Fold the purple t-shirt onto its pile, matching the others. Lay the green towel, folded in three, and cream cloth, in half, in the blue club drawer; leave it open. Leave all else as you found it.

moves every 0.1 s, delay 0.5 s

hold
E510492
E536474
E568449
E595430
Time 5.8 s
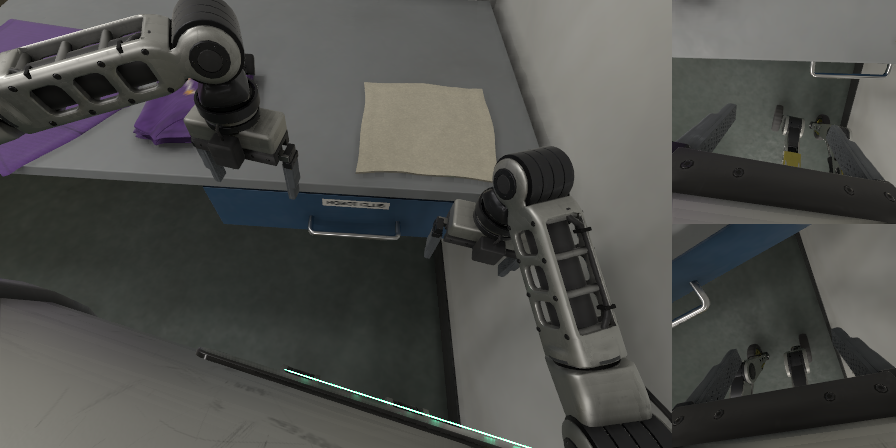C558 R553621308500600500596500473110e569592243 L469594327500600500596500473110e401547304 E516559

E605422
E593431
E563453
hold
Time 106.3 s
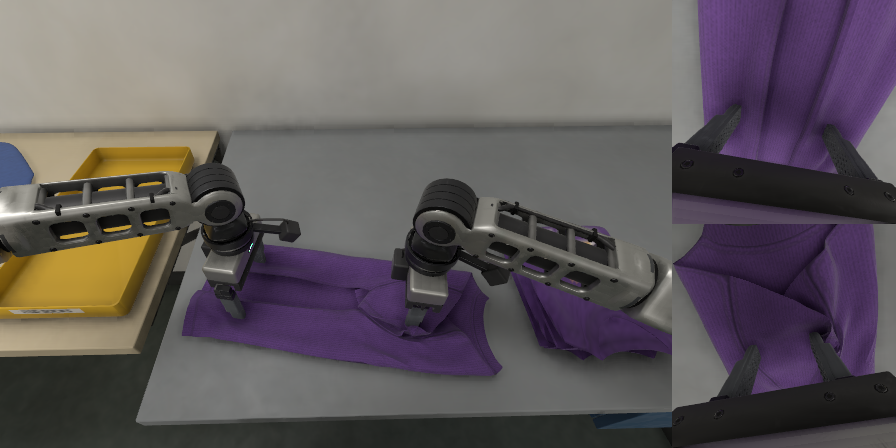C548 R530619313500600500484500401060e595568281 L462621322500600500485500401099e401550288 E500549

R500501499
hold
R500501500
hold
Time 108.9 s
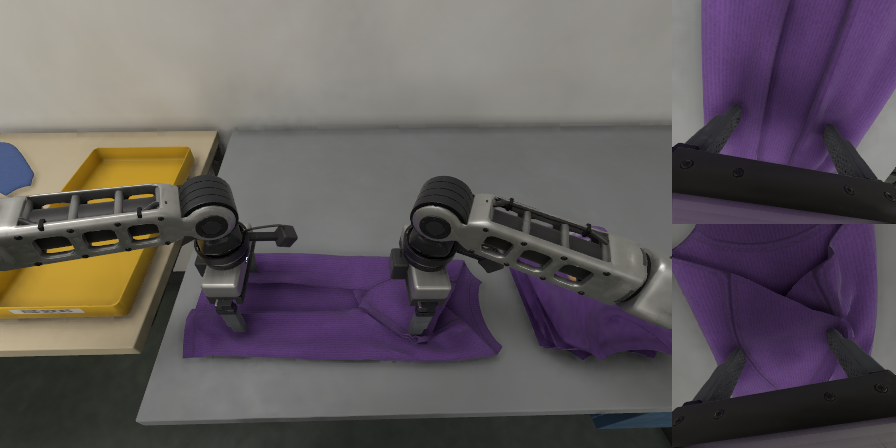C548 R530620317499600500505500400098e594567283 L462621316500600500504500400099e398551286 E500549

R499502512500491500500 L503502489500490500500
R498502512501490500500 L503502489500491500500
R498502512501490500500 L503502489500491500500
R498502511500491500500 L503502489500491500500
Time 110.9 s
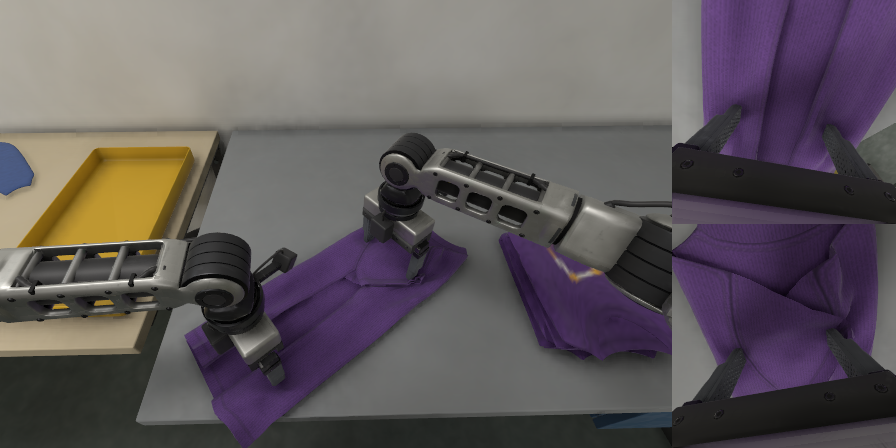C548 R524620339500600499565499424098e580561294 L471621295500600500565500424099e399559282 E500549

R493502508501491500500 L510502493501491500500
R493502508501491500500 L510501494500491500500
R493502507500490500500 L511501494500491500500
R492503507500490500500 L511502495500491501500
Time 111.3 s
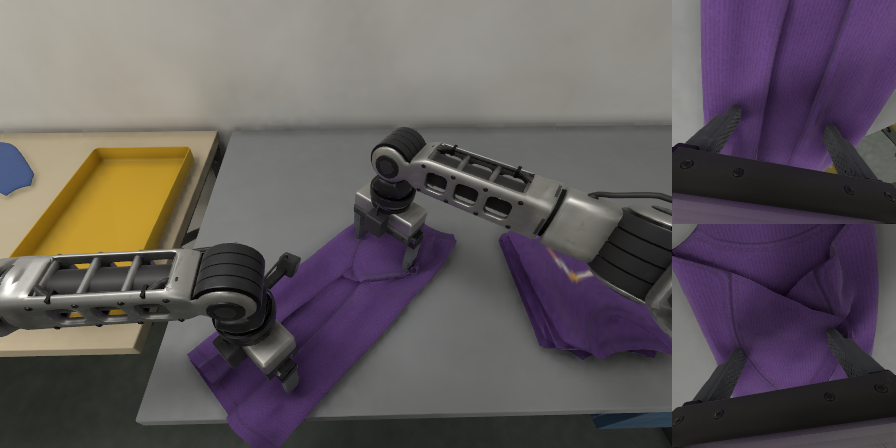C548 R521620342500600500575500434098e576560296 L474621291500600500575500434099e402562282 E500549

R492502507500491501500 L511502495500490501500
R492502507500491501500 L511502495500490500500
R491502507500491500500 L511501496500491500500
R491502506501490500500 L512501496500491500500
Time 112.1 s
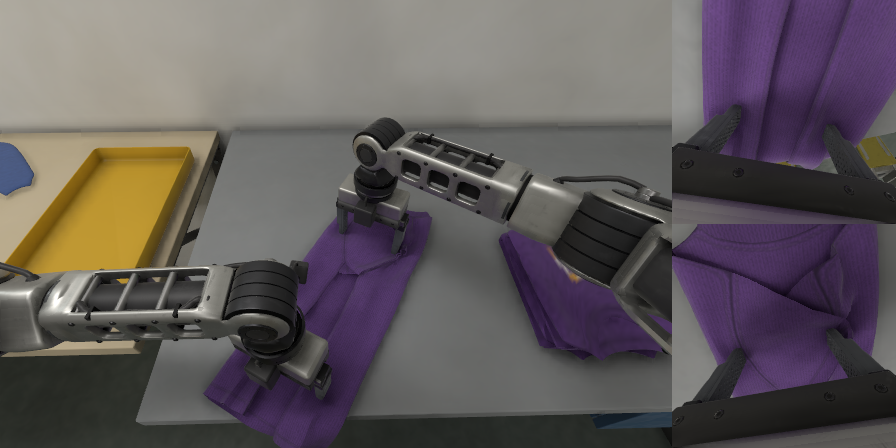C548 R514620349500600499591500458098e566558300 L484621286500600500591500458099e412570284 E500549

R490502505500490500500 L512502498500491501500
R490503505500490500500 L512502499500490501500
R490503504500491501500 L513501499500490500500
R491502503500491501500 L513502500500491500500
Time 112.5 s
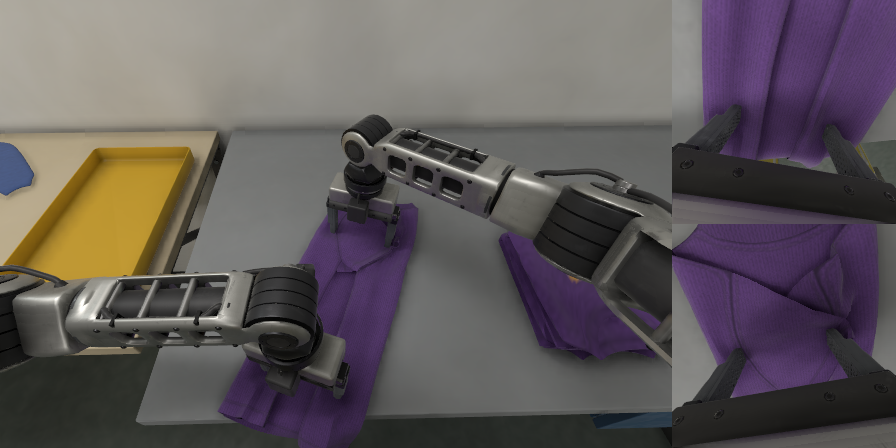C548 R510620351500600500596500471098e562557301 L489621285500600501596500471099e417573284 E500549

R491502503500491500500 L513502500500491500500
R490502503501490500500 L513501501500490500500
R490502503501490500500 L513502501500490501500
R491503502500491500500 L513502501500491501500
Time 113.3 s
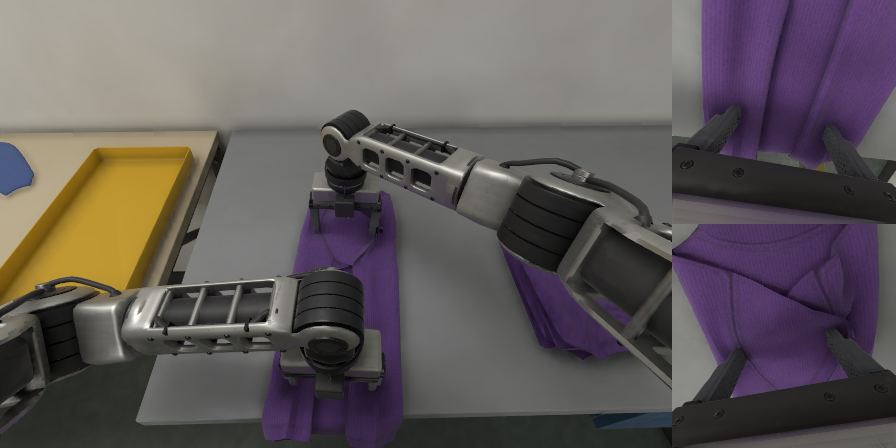C548 R503620354500600500600500496098e553555302 L499621284500600501600500496099e427578284 E500549

hold
hold
hold
R500491500 L500489501e501489511
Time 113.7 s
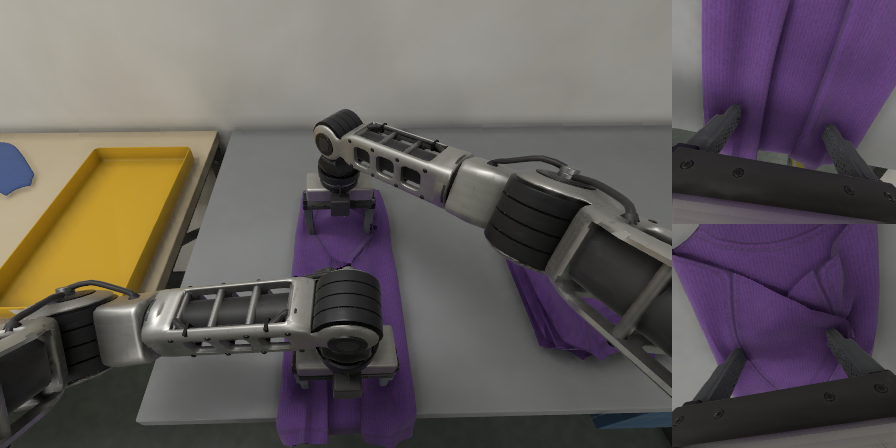C548 R500620354500600500600500504098e549554302 L502621285500600501600500504099e432579283 E500549

R501480498500499500497 L498479502500500500497e499477521
R511479491502495501500 L488480507502503500500e487471522
R521485481505491501500 L476487511504507500500e474473514
R528489474506490501500 L470489514504510499500e465478505
R530488471506488501497 L467489516505511499496e462481498
R532488470506487501500 L466489517505511499500e460481494
R532488469506487501500 L466488518506511499500
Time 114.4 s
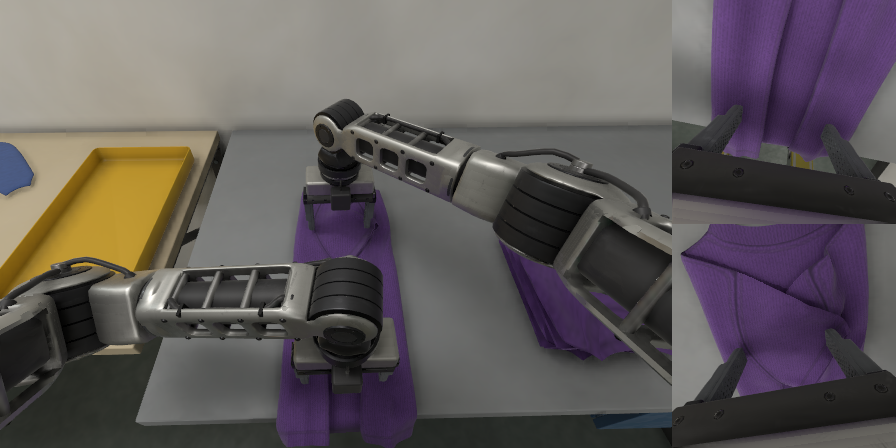C548 R502614353500600502600500508095e555553303 L500614286500600502600500502096e429571290 E500549

R531487469507487501500 L466489518506511499500
R531487470507487501496 L466489517506511499496
R531487470506487501500 L465489517505512499500
R532487470506487501500 L466488517505512499500
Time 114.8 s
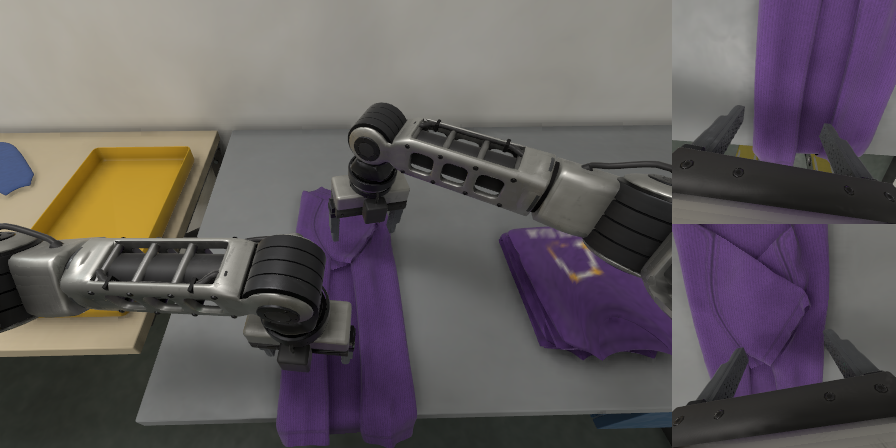C548 R513609342497599510597500522092e573554300 L488610291502600508599499488092e418564291 E500549

R523491477505490501500 L475491513504508499500
R510497489 L489496505
L497500502
R500500501
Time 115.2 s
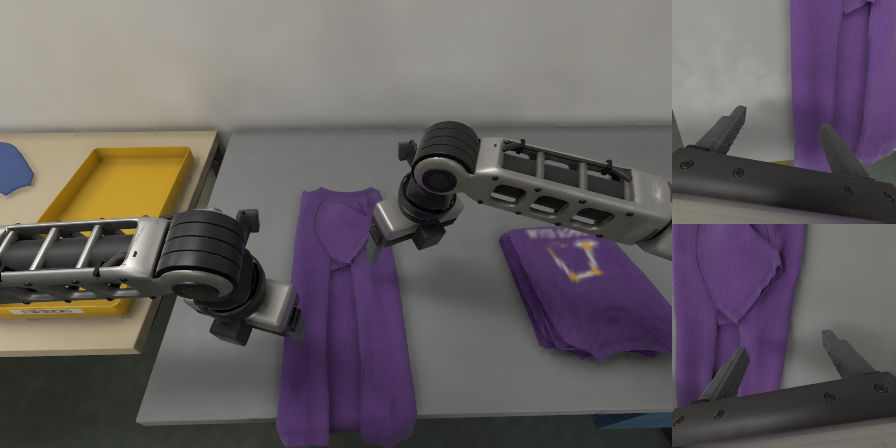C548 R527603329493598520591499540088e595552291 L473605299506598516596499471088e400556285 E500549

hold
hold
B499500500
B492500500
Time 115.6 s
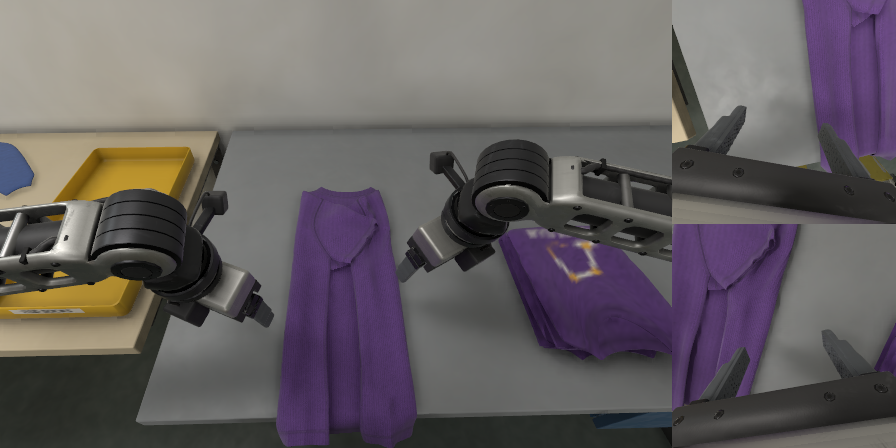C548 R534600322489596525586497550088e607549281 L465602303509598520593499462088e389549277 E500549

B480500500
B467500499
B455500499
B446500499
B440500499
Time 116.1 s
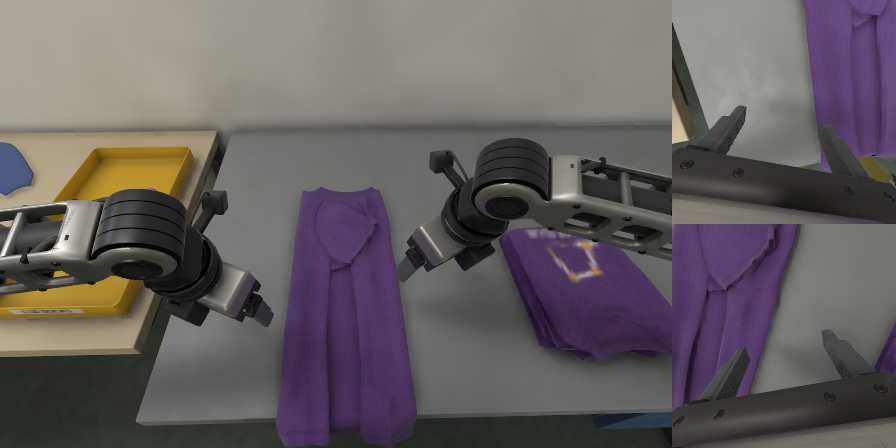C548 R534600322489596524586497550088e607549281 L465602303509598520593499462088e389549277 E500549

B437500499
B437500499
B441500499
B447500499
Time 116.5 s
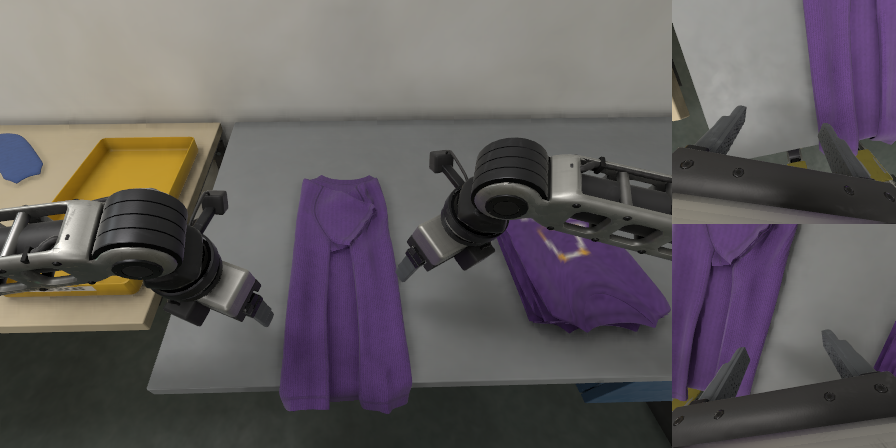C549 R534600322489596524586497550088e607549281 L465602303509598519593499462088e389549277 E500549

B456500500
B467500500
L500501501 B480500500
hold
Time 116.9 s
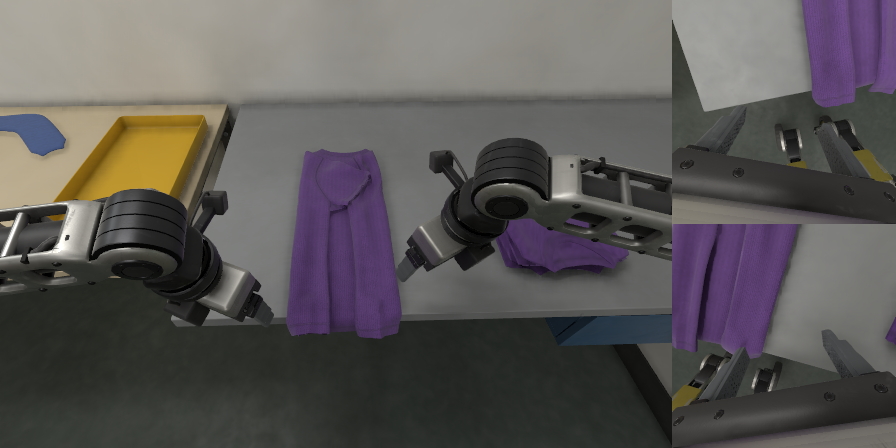C548 R534600322489596524586497550088e607549281 L465602303509598520593499462088e389549277 E500549

hold
hold
hold
hold
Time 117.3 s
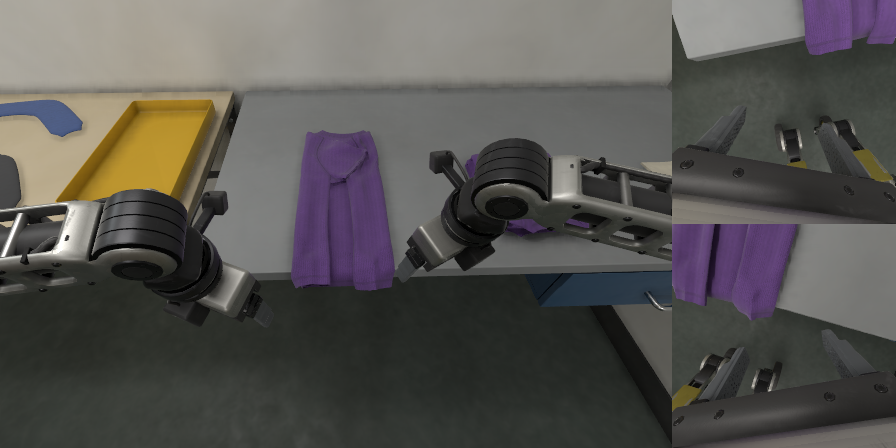C548 R534600322489596525586497550088e607549282 L465602303509598520593499462088e389549278 E500549

hold
R500500500501499500500 L500500501501501500500
R498502499504495498500 L503501502504505502500
R497504498507491497500 L505503503508510504500
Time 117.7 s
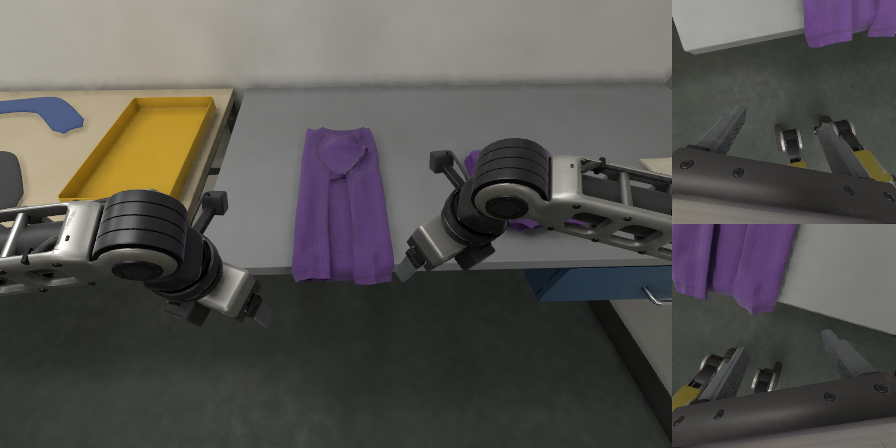C549 R534600322489596524586497550088e607549281 L465602303509598520593499462088e389549277 E500549

R496504498509489497500 L506504505510513504500
R496504499510488496500 L507503505510513504500
R495504498510488496500 L507503505510512504500
R495504498509488496500 L507503505510513505500
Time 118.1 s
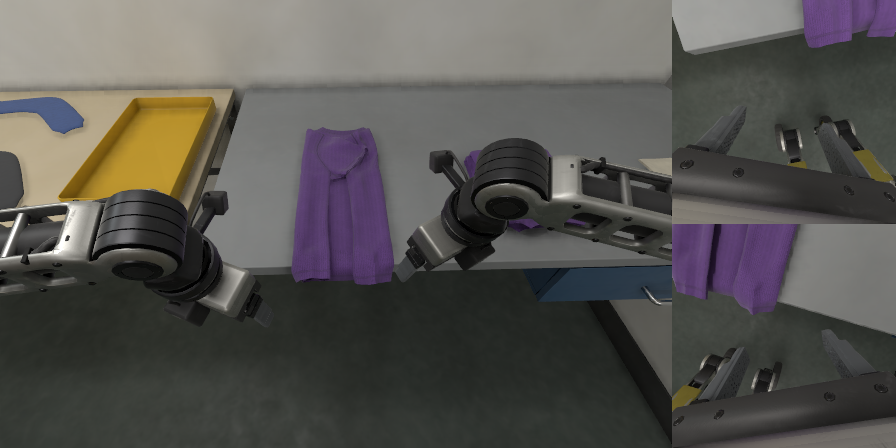C548 R534600322489596525586497551088e607549281 L465602303509598520592499462088e389549277 E500549

R496504498509488496500 L507503504510513505500
R496503498509489497500 L507503505510513504500
R496503498509489497500 L507503505509513504500
R495504498510488497500 L507503505510512504500
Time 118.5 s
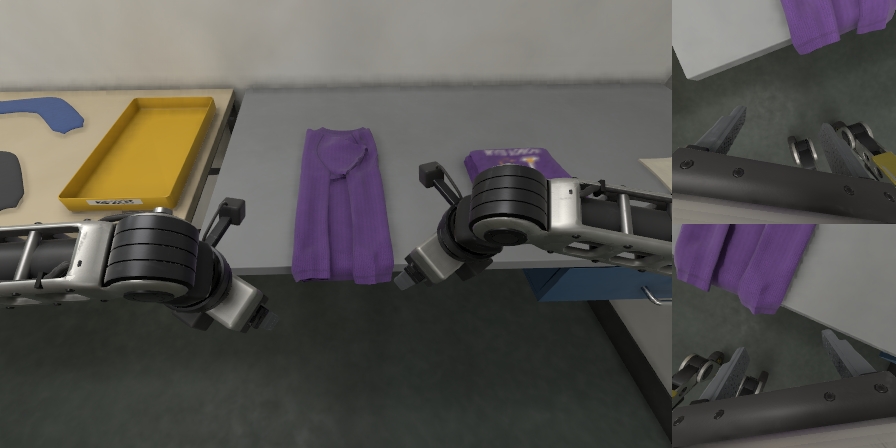C548 R533602321489592537575483564088e608551280 L468604306508594533583512446088e392551279 E500549

R495504498510488496500 L507503505510512504500
R495504497509489496500 L507503504510513504500
R495503497509489496500 L507502504510513505500
R495503498509488497500 L508502504510513505500e503500503
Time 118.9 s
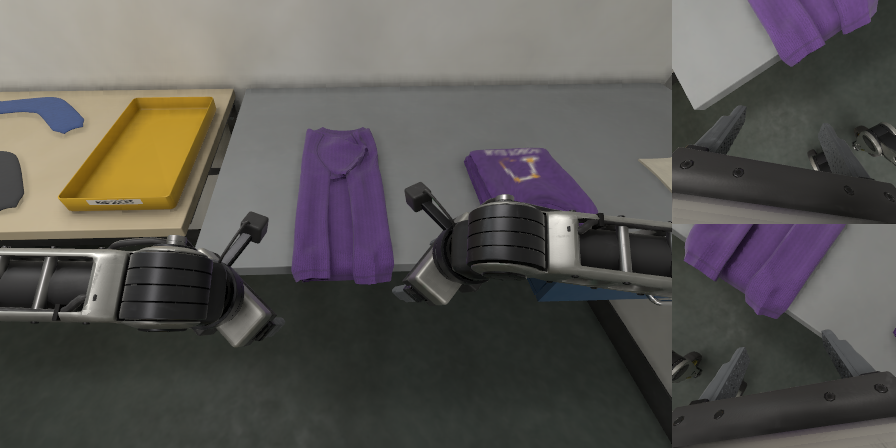C548 R531603320487587547562470572088e608552278 L471605308509589545570527434088e394553281 E500549

R495504498510488497500 L508502504510512504500e502499503
R495504497510488496500 L507503504510512504500
R495503497509488496500 L507503504510513504500
R495503497509489497500 L508502504509513504500
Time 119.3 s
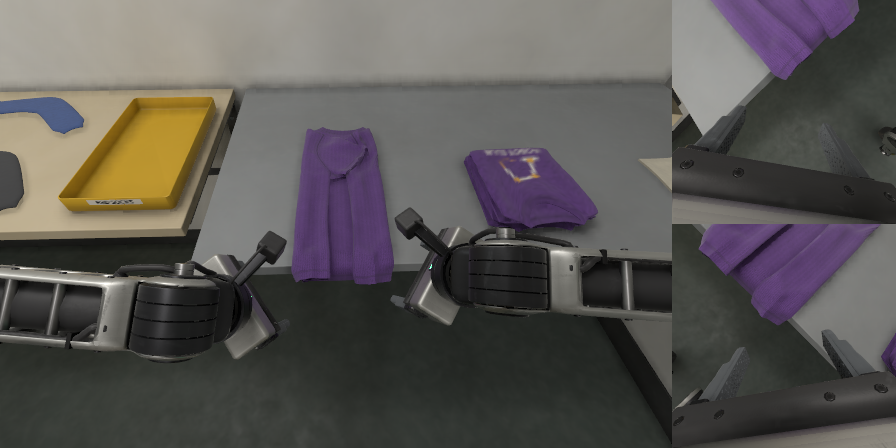C548 R529605319483581556547456577088e609554277 L474606310513582556554541427088e395554281 E500549

R495503497509489497500 L508502504509512504500
R494504497510488496500e502500497 L508503504510512504500
R494504497510488496500 L508503503510513504500
R494503497509489497500 L508502503510513504500
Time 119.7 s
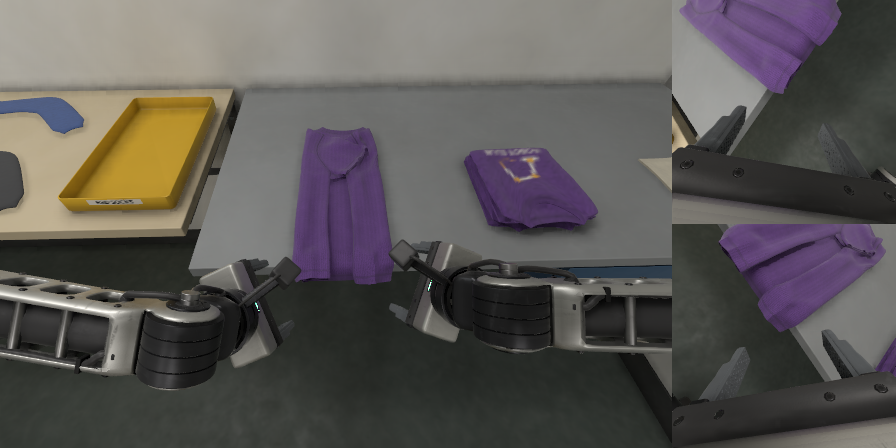C548 R526607318477574563532445577088e610555275 L477607311518575564539554425088e396554282 E500549

R495503496509489497500 L508502504510513505500
R495504497510489496500 L507503504510512504500
R496507500512493497500 L505507504512507503500
R497510502514498500500 L503511502514502501500
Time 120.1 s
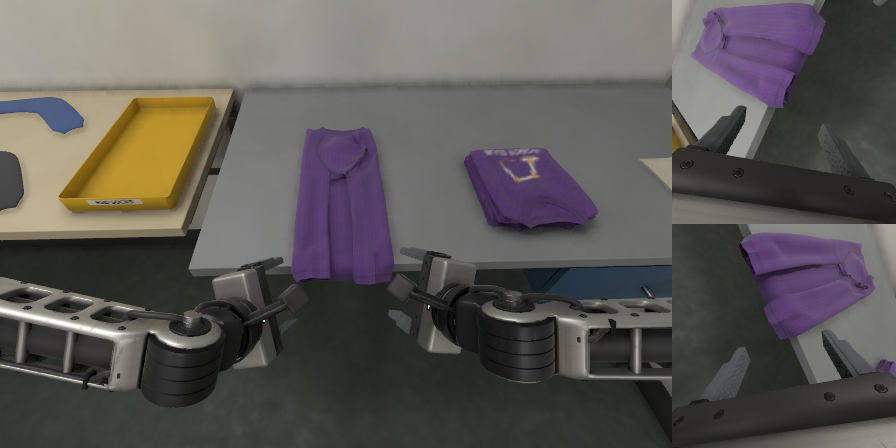C548 R524608317468565569513431571088e611555272 L481609313528566570519568429088e396555281 E500549

R498512502516500501500 L503511502516500500500e510520496
R498512502516500501500 L502511502516500500500
R498511502516500500500 L502511502516500500500
R498510502516500500500 L502512501516500500500
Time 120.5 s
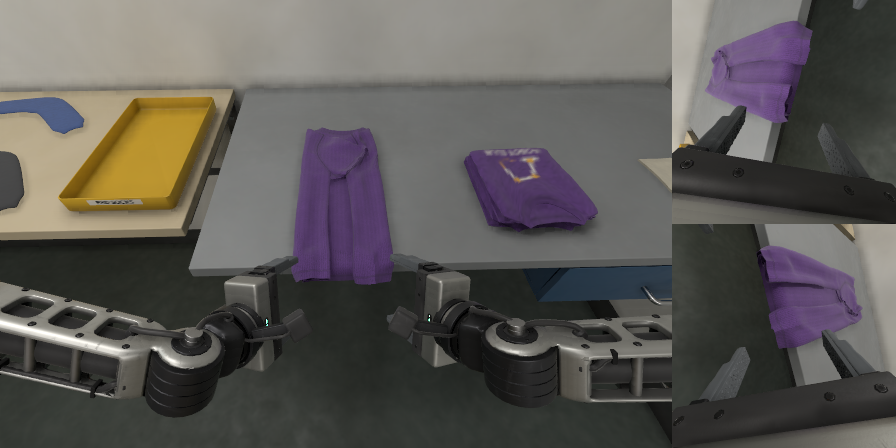C548 R522610316460558571500422563088e612556270 L484610315536558573503578437088e396555281 E500549

R498511502516500501500 L502511501516500500500
R498511501516500501500e486517499 L502511501516500501500
R498511501516500500500 L502512501516500501500
R497510501515500500500 L502511501514500500500e517515498
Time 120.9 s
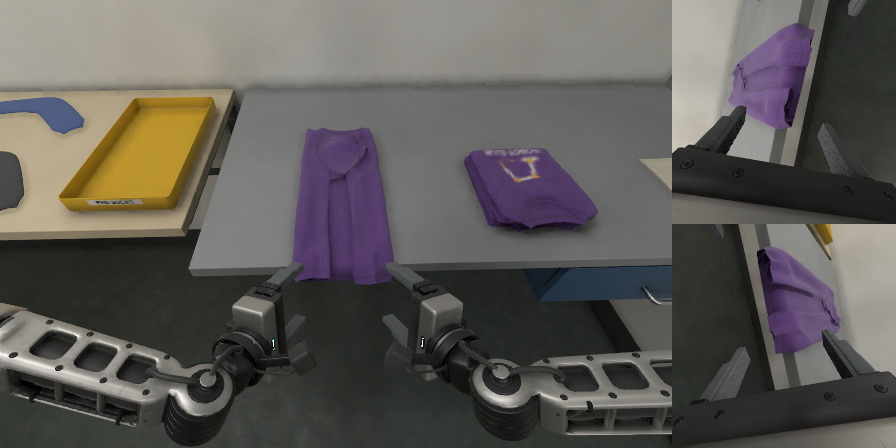C548 R521615317459538583499409541088e609566266 L485615316537538585501591459088e400565278 E500549

R498506500509500500500 L501506501509500500500
hold
hold
hold
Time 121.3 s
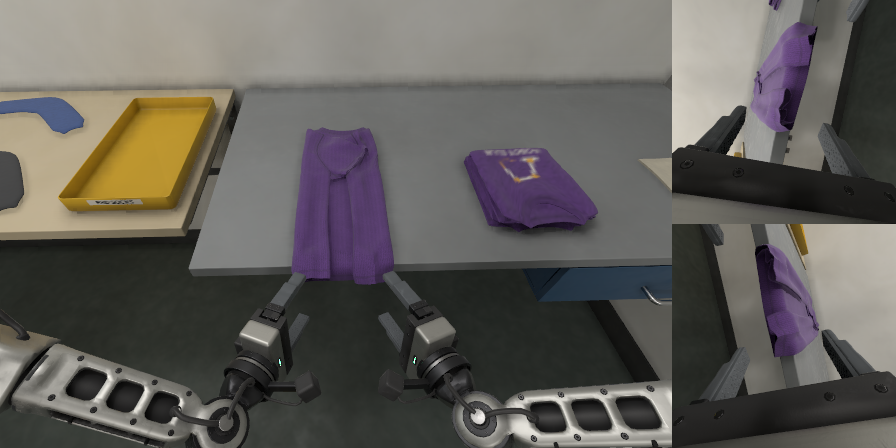C548 R520620317459517590500402518088e603574264 L486620316537517591500598482088e406573276 E500549

R500501501 L500500501
R500500504 L500500503
R500500506 L500500505
R500500506501500500500 L501500506
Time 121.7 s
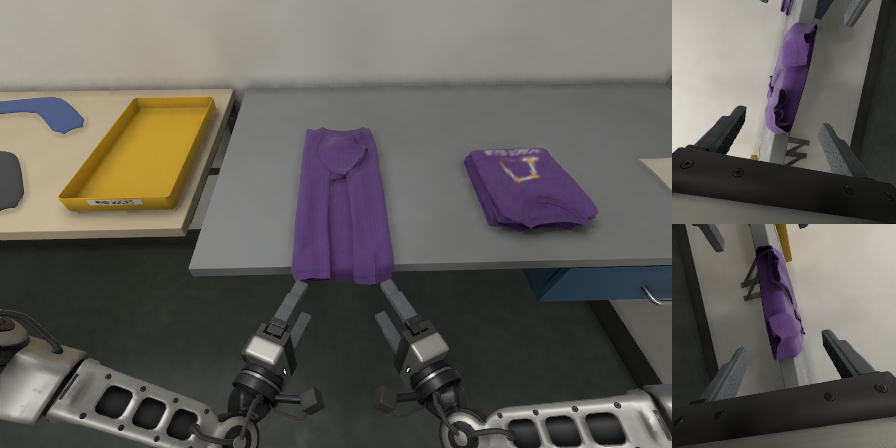C548 R519622317459506591500400507088e601576264 L486622317537506593500600493088e409575276 E500549

R499500506 L501500506
R499499506 L500500506
R500499506 L500500506
R500500506 L500500506501500500500
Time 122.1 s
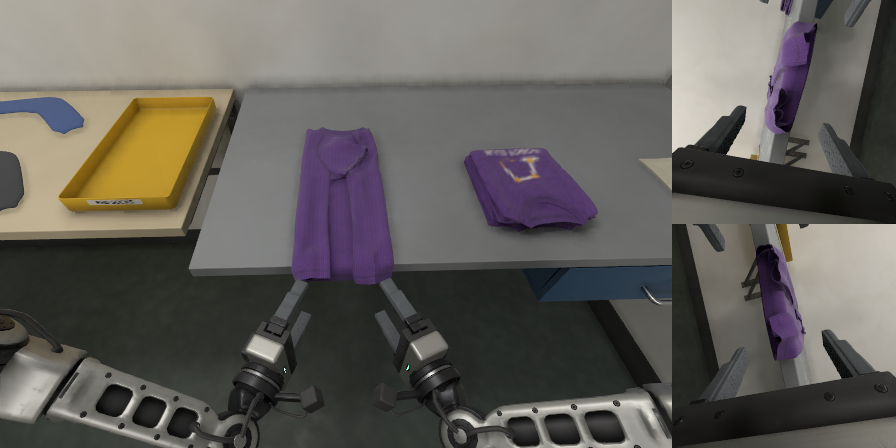C548 R519622319459507591500400507088e600576265 L486622318537507593500600493088e409575276 E500549

R500500506 L500499506
R500500505 L500499506
R499500505 L500500506
R499501506501500500500 L501500505
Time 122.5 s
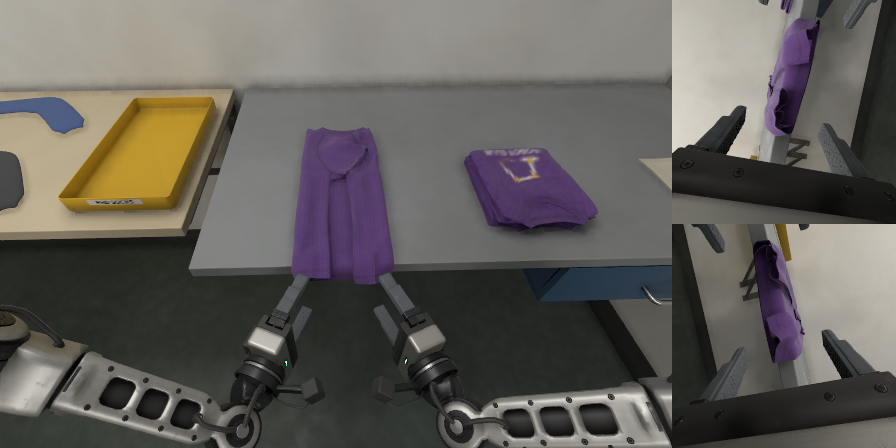C548 R519622321459506591500400506088e600576265 L486622320537507593500600493088e409575277 E500549

R500500506 L501500505
R500500505 L500500506
R499500506 L500500506
R499500506 L500500505
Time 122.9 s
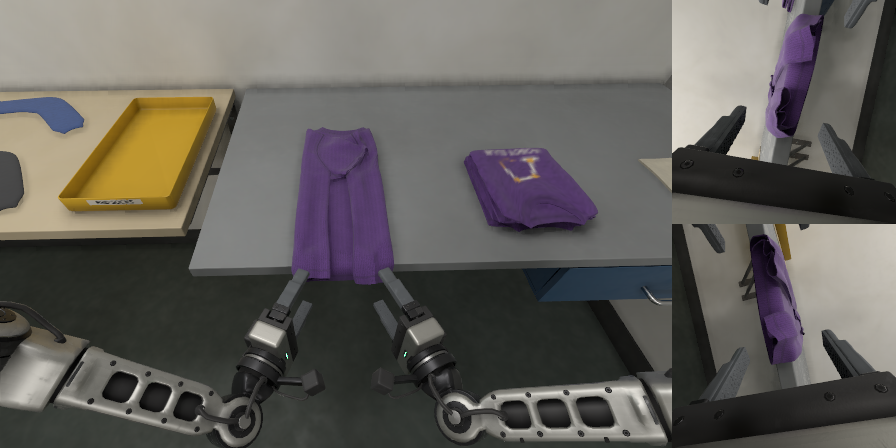C548 R519622323459506591500400506088e600576266 L486622323537506593500600494088e410574277 E500549

R500500506 L500500505501500500500
R500500506 L500500506
R499500506 L501500506
R499500505501500500500 L501500506
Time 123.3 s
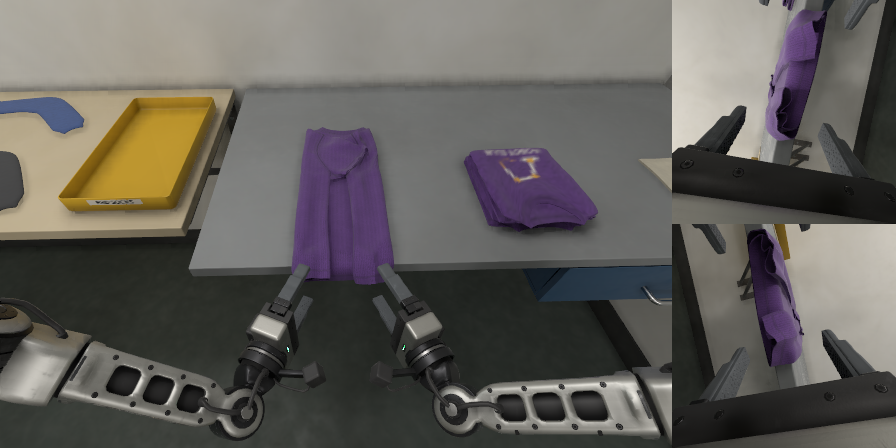C548 R519622326459505591500400506088e599576267 L486622325537506593500600494088e410574278 E500549

R500500505 L500500506
R500500506 L500500506
R499500506 L500500506
R499500505 L500500505
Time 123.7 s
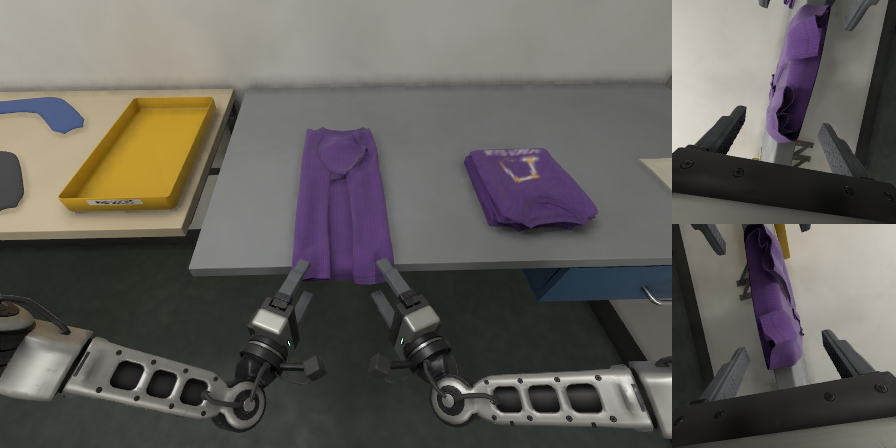C548 R518622328459505591500400506088e598576268 L487622328537505593500600495088e410574279 E500549

R500500505 L500500505e503498504
R500500504
L500500501
L500500500
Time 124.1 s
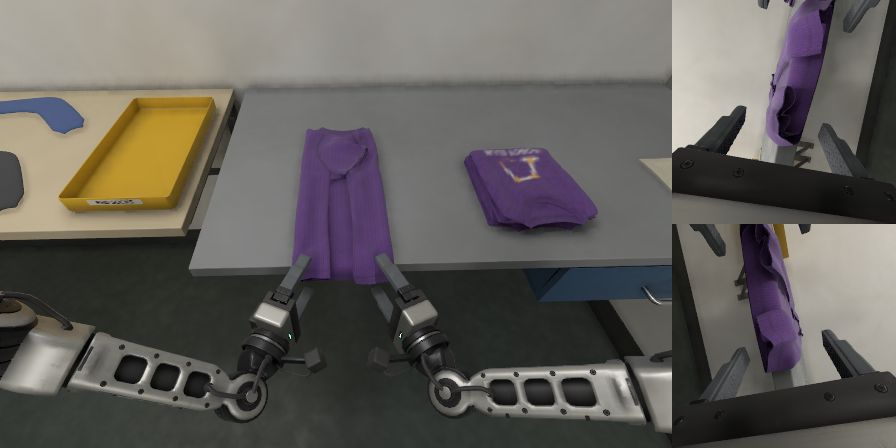C548 R518622331459504591500400505088e597576269 L487622330537505593500600495088e411574279 E500549

R500500500500500500484 L500500500500500500485
R500499500 L500499500
hold
hold
